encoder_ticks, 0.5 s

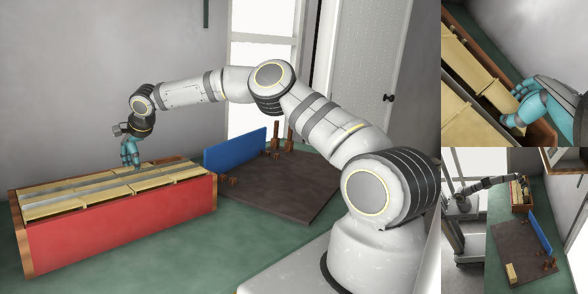R joints 8 59 46 59 -61 50 41, 659 146 125, -8 -2 -100, 100 1 -8, 40, tips 12 12 104, 20 64 105, 5 64 106. Torso joints 583. Base. Camera -89 436 428, 74 -60 -30, -62 -78 2
2139,2715,2575,2720,1350,2622,2515,40,12,12,104,20,64,105,5,64,106,583,0,0,2048

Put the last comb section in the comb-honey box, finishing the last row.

2119,2742,2589,2641,1379,2684,2460,44,12,11,104,20,67,105,5,67,106,583,0,0,2048
